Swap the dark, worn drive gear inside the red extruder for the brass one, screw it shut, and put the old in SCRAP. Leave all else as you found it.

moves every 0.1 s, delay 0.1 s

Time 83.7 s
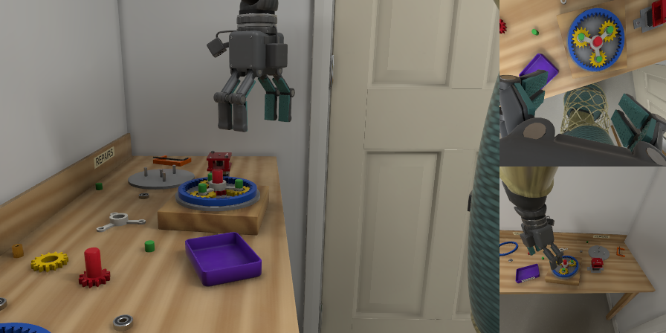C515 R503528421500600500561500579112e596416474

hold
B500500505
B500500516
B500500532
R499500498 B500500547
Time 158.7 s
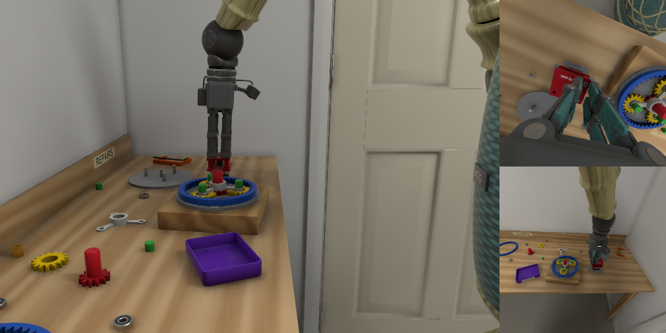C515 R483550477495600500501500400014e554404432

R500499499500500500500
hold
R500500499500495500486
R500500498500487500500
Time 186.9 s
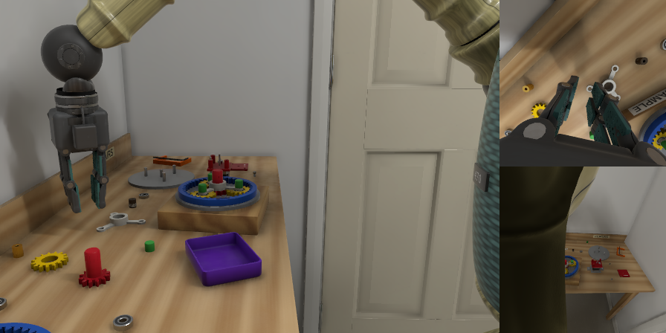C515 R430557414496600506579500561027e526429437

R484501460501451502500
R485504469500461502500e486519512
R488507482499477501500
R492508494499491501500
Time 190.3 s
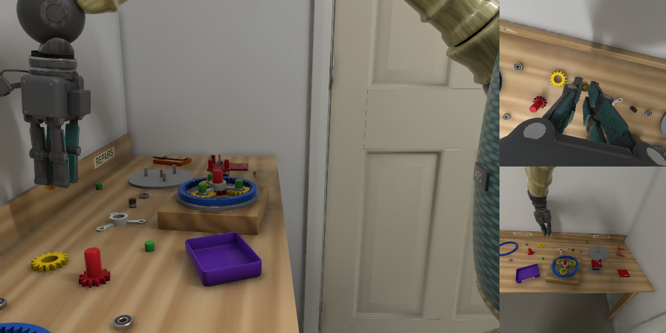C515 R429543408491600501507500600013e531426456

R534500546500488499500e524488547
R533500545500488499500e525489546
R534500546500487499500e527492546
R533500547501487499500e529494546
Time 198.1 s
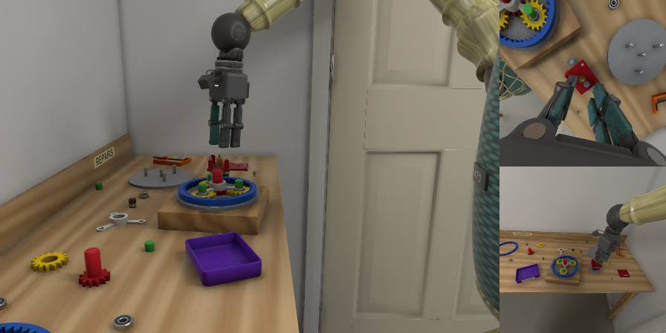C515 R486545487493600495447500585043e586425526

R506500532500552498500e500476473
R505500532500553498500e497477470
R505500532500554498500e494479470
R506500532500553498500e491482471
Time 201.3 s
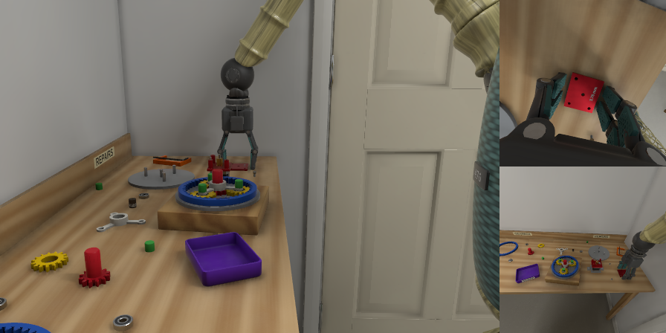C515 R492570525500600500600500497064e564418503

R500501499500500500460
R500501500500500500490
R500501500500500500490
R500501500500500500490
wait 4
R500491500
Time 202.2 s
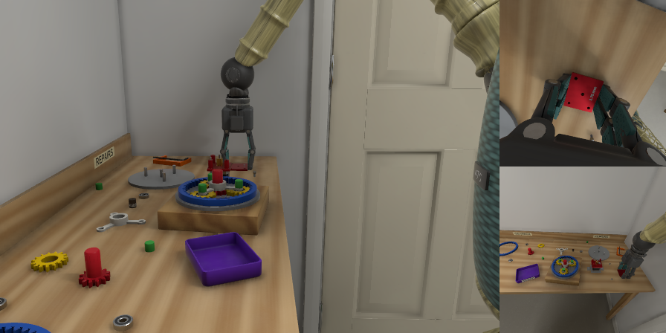C515 R492569525500600500600500496052e564418503

R500479500
R500465499e521484494
R500456497e525481492
R498456492e522480487
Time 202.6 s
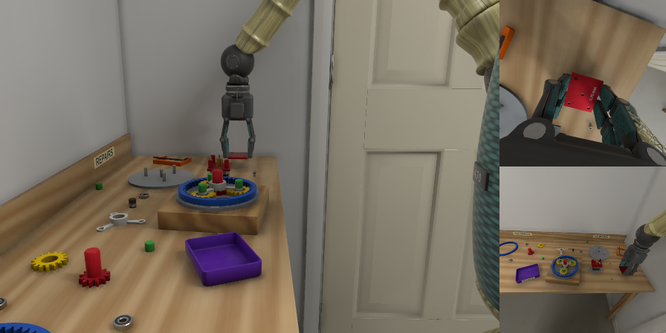C515 R492559525500600500600500497052e569414501

R496462484e516482483
R493478472e504487480
R491492462e493491478
R489499457e488494476
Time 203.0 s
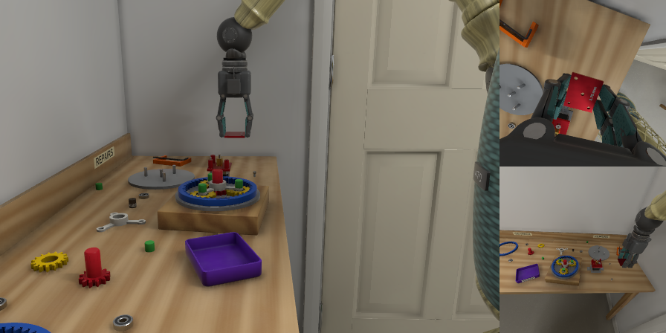C515 R490546516500600500600500497052e575406494

R489500456e489495476
R490500457e489496477
R490500458e490496478
R491501463e491497480
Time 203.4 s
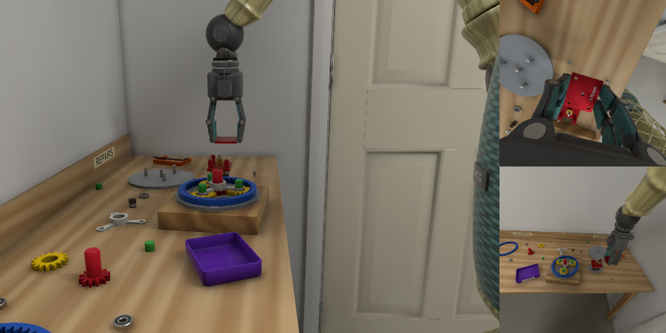C515 R485546498500600500600500496052e570404483

R493501469e492498484
R495504481e493500492
R498508492e493503498
Re497503501
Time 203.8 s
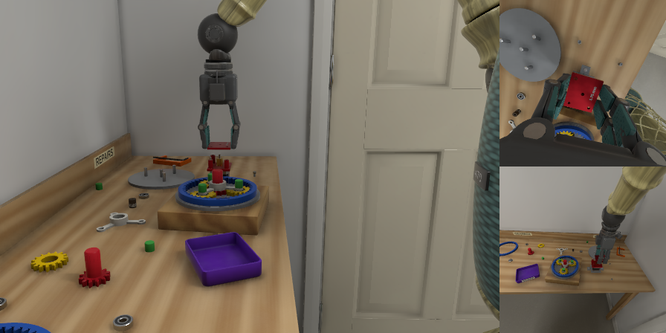C515 R483548487500600500600500497052e565403476

R500502500
hold
R500499499
hold
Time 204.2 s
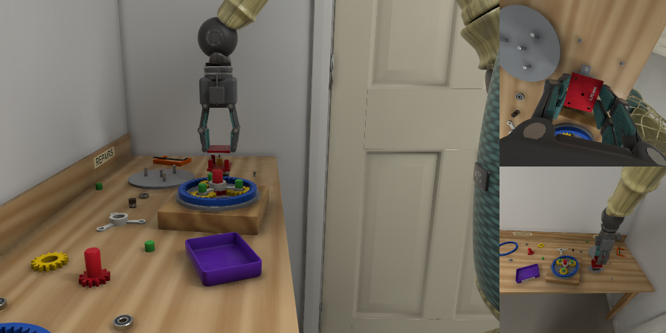C515 R482548486500600500600500497052e565404476

hold
R500500499
R500500497
R500501495
R500501494
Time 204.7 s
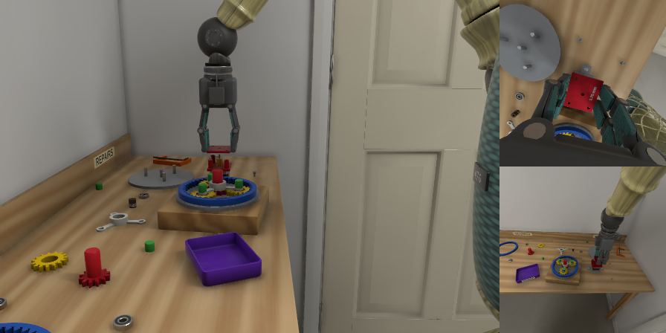C515 R482549486500600500600500497052e565404475

R500501494
R500501494
R500502496
R500503498
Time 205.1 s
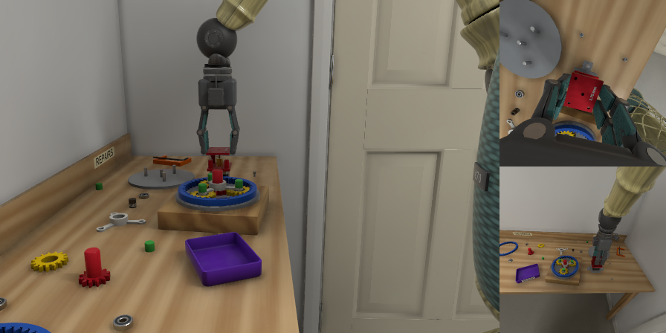C515 R482549484500600500600500496052e564403474

R500504499
R501505500
R500499500
hold
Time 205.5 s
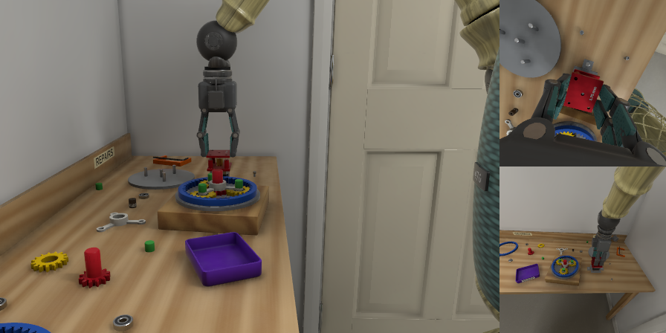C515 R482551483500600500600500497052e563404474

hold
hold
hold
hold
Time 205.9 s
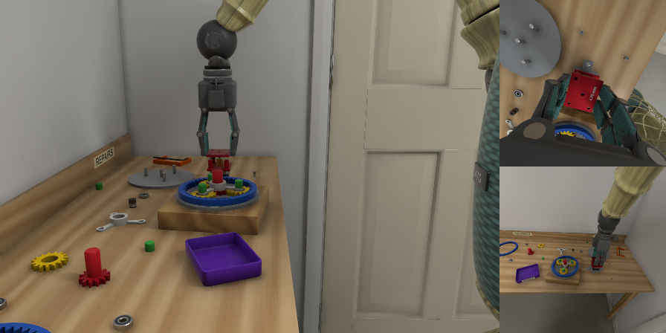C515 R482550483500600500600500496052e564404474

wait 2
R501500499
R501501499
R501503500
R500505500
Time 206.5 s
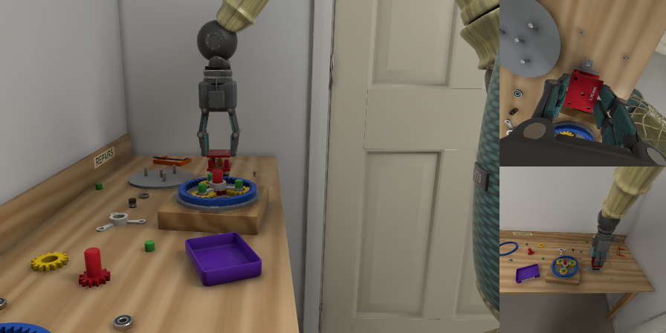C515 R483551483500600500600500496052e563404473

R500506500
R500504500
R500500500
hold
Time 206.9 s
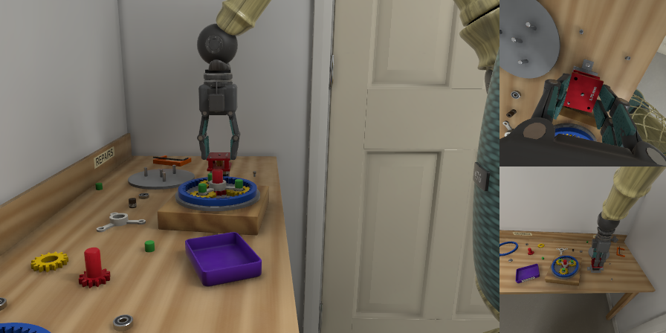C515 R483552483500600500600500496052e562404474

hold
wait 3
R500500499500500500512
hold
hold
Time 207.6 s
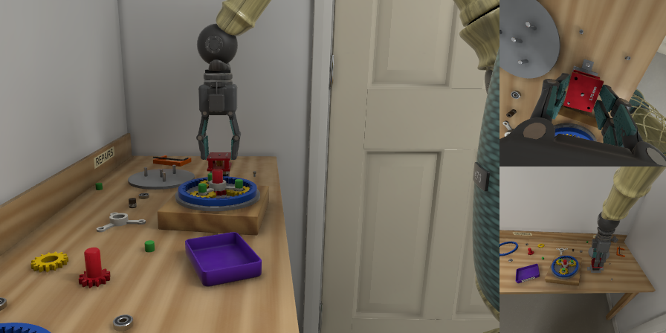C515 R483552483500600500600500496062e562404474

hold
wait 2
R501493500
R501487500
R500487500
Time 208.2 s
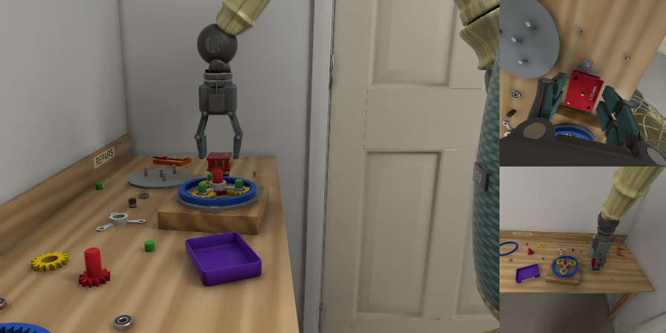C515 R483551483500600500600500496064e563404473

R500490500
hold
R500498499
hold
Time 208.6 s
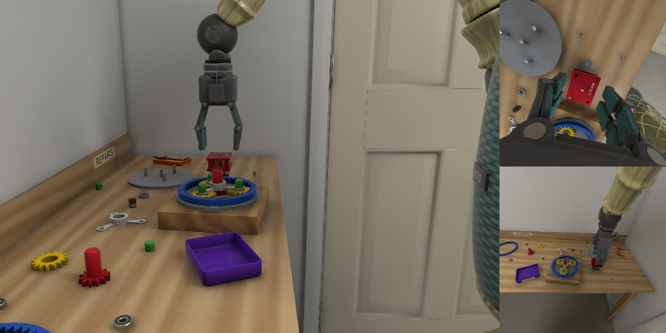C515 R483547483500600500600500497064e566402473

hold
R497499508501489500460
R493498518502476500460
R489499529502462501460e507513545
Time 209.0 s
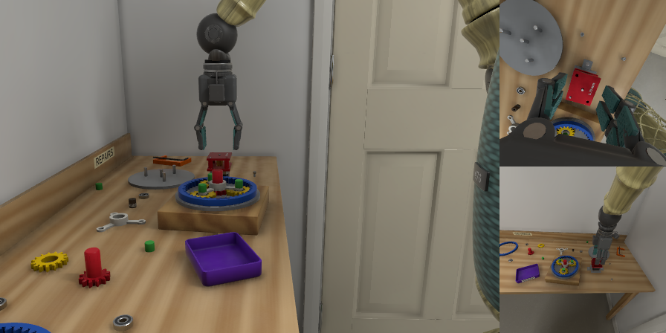C515 R482547484500600500600500503063e566403474

R486500536502451501471e510520559
R485500539502447501500e512525563
R485502538502448501500e512529560
R487512532502455501500e506531551
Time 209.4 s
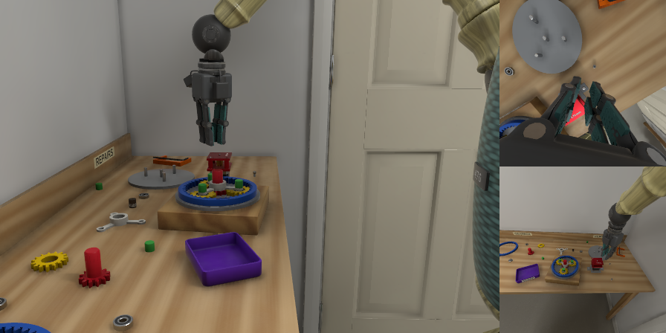C515 R476547501498600502570500571019e571414503

R490524524501465501500
R494530513500480501500
R498529504
R500521498501499501500
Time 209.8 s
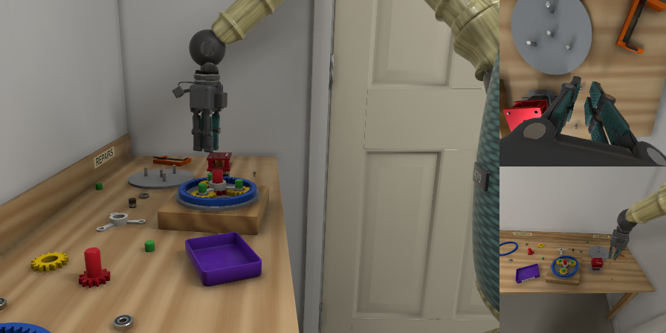C515 R472555510496600501535500594019e570423514

R500513498
R501506499
hold
hold
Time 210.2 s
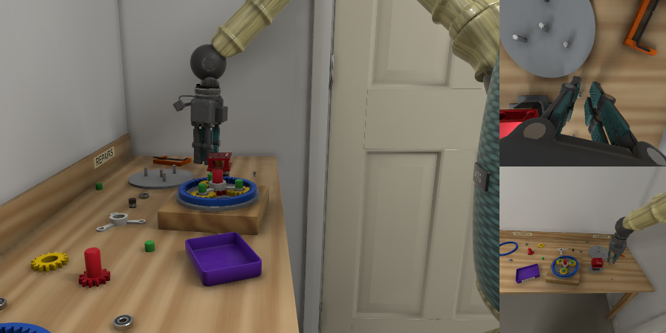C515 R472562509495600502534500594019e566425514

R500499499
hold
hold
R499506500
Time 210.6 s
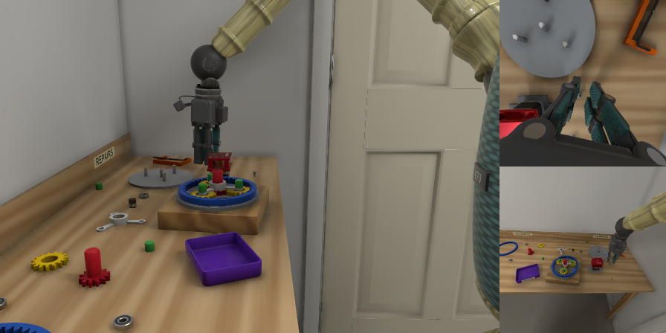C515 R472562509495600502534500594019e566425514

R498511499
R498512499
R499508500
R500504500
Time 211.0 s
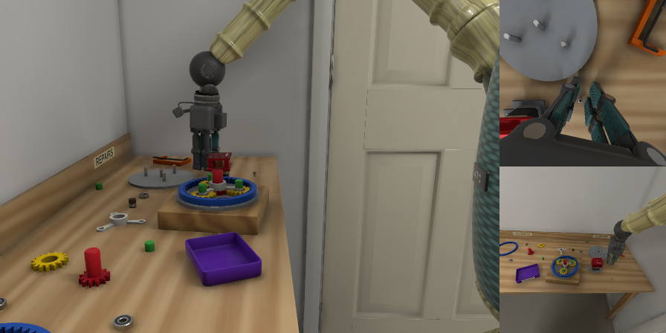C515 R472566509495600502534500594019e563427514

hold
R500500499
hold
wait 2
R500500500500500500481
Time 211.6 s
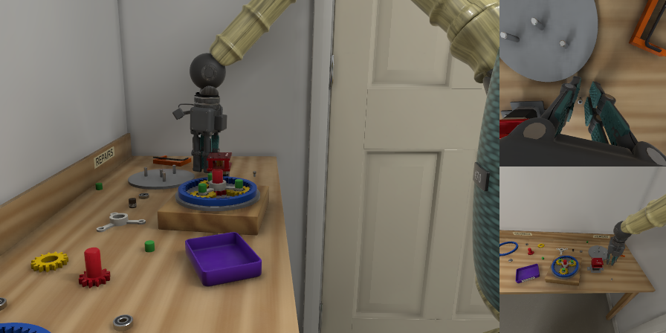C515 R472567509495600502534500594019e563427514

Re502502504
hold
hold
R500499499
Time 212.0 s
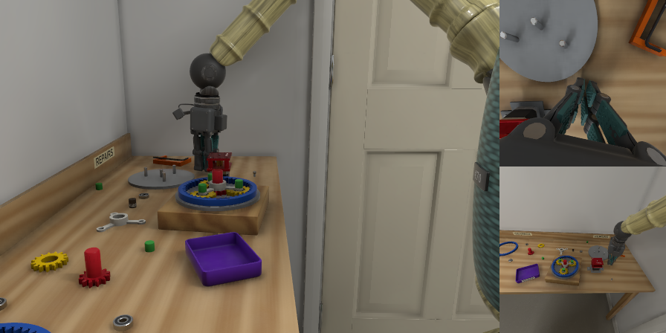C515 R472567509495600502534500594007e563428515

hold
hold
hold
R500490500
R500478500
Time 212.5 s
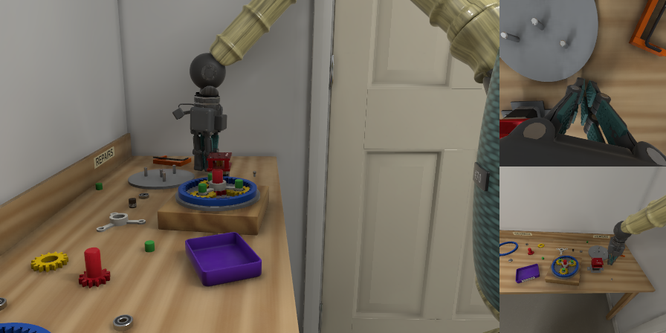C515 R472567509495600502534500594007e564427514

R501463499
R501456496500497499500e523486501
R501461485500482499500
R501474473500464499500
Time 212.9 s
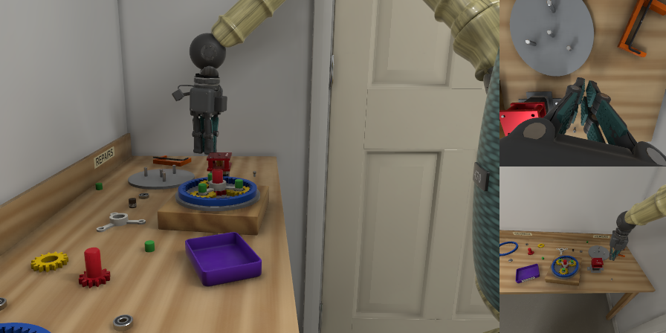C515 R472553509495600502532500595007e571422514

R501487464500452500500
R501496460500447500500e503518522
R502500461500449499500e499521521
R501501467499455500500
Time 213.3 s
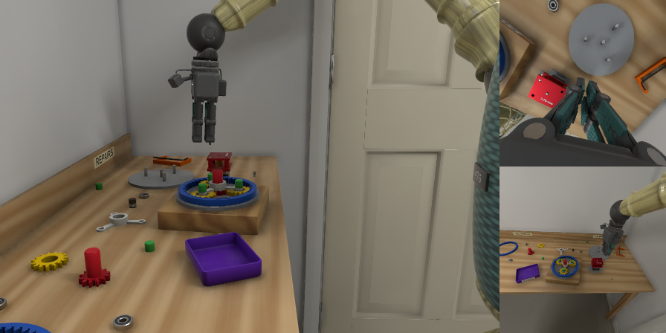C515 R472546494495600499468499595007e575425520

R501503477499469500500
R501504487499483500500
R500503494499493500500
hold
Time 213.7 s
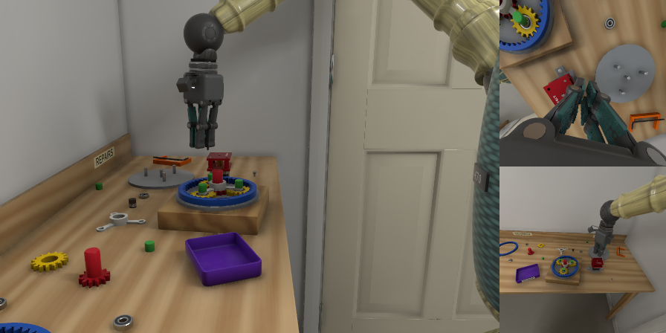C515 R473547484496600497428500569007e573431525

R500499499500500500500
hold
hold
R500500500
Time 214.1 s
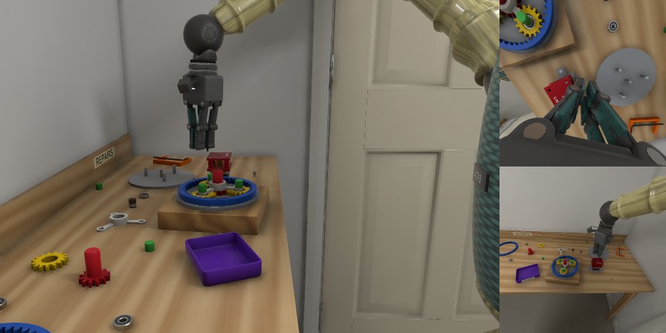C515 R473547484496600496426500568007e573431525

R501500501
R502500501
R503500502
R504500502
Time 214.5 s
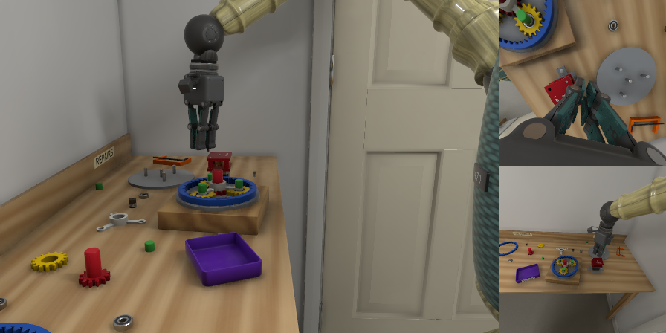C515 R473547484496600496427500568007e574431525

R504500502
R504500502
R504500502
R504500502
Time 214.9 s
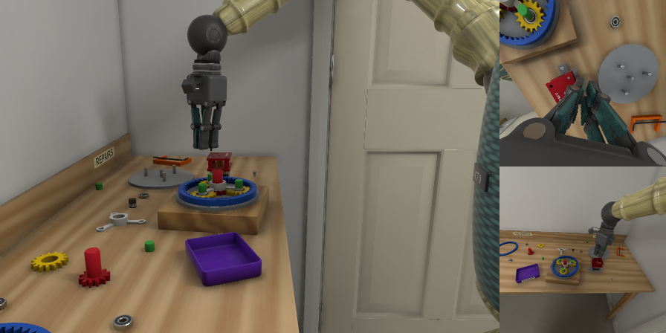C515 R475547485496600496427500568007e575431526

R503501501
R501502500
R500503500
R500504500
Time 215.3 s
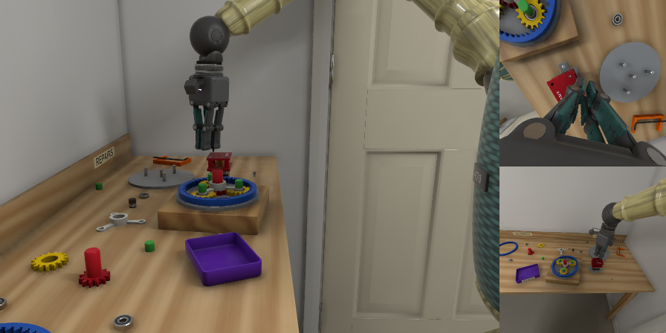C515 R476548486496600496427500568007e576431527

R500504500
R500503499
hold
R500501499
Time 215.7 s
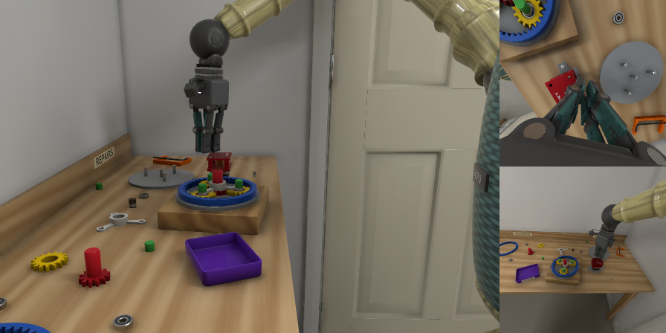C515 R476549486496600496427500568007e575432527

R501502499
hold
R500499499
hold
hold
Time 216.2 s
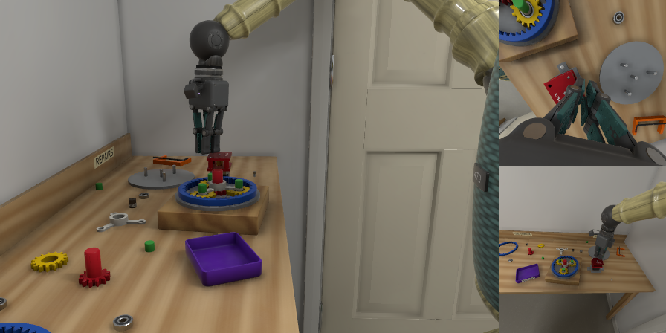C515 R476550486496600496426500568007e575432526

R501499499
hold
hold
R499500502500523500500
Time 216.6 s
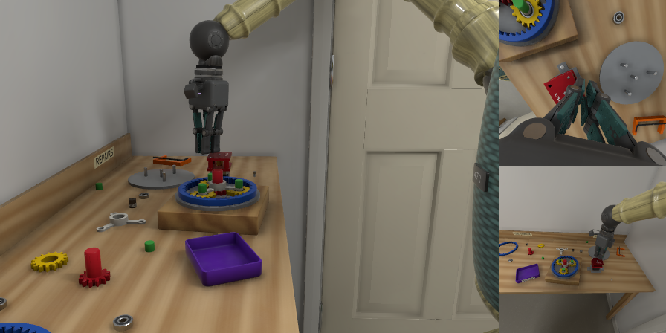C515 R476550486496600496427500568007e575432526

R497500504500547500500
R498500506501556500500e491471463
R499500506501556500500
R501500506500557499500
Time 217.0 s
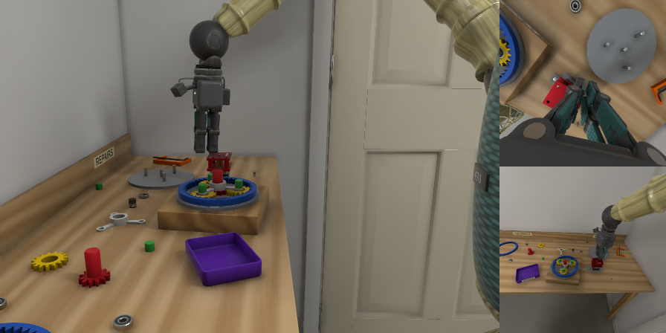C515 R474550488494600499492500600007e572421513

R502500506500557499500e487474453
R504500506501557499500e487476452
R505500505501557500500e486478449
R506500504501557500500e485481448
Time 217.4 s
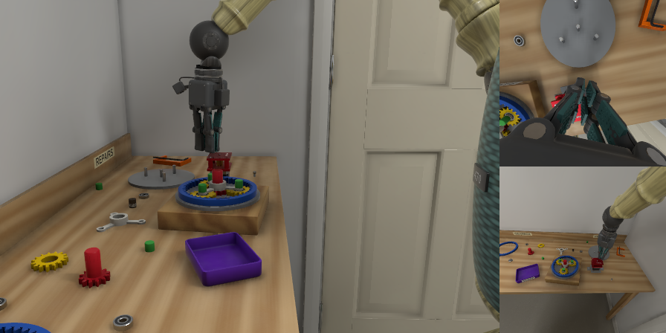C515 R475550491496600503561501579007e568413499

R506500503501553499500
R504500501500534499500
hold
R501500499500502500500
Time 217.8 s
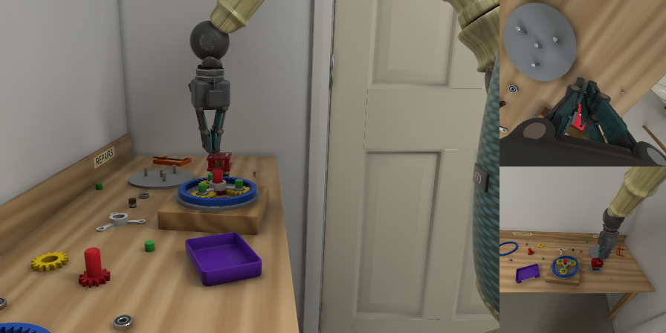C515 R477550492498600505595500530007e563407482

hold
R500500499501500500512
hold
R500500499500500500500
